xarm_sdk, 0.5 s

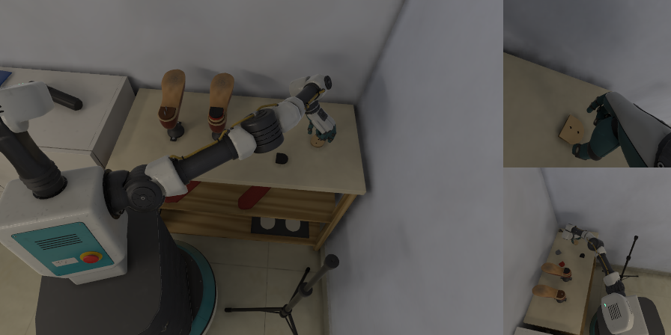R 291 -791 49, 0 -1 -100, -69 -73 1, 44, tips 15 6 125, 15 88 125, 6 44 74, -10 40 66, -21 39 59. Base. Camera -343 -347 922, 53 -15 -84, -23 -97 3
arm.set_servo_cartesian([291.2, -791.0, 49.2, 179.5, -0.1, -43.5])
arm.set_gripper_position(393)
arm.move_thumb(15.0, 6.2, 124.7)
arm.move_index(15.1, 87.7, 125.2)
arm.move_middle(6.4, 43.5, 74.0)
arm.move_ring(-9.5, 39.9, 66.1)
arm.move_little(-21.3, 38.9, 59.4)
base.move(0.0, 0.0, 0.0)

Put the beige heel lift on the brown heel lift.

arm.set_servo_cartesian([296.4, -796.6, 14.5, 179.4, -0.1, -43.5])
arm.set_gripper_position(390)
arm.move_thumb(14.9, 6.3, 124.7)
arm.move_index(15.1, 87.2, 125.8)
arm.move_ring(-9.5, 39.9, 66.2)
arm.move_little(-21.6, 38.9, 58.8)
